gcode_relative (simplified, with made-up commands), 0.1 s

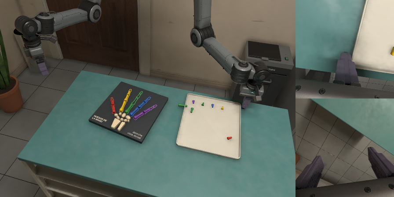R 583 -277 187, 0 1 -100, 52 85 0, 94. L 166 608 29, 0 0 -100, 26 -97 0, 0. Base. Camera 1099 608 892, -60 -36 -72, -51 86 0

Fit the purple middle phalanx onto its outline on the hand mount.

T2 G91 G1 X0.2 Y-0.1 Z-2.3
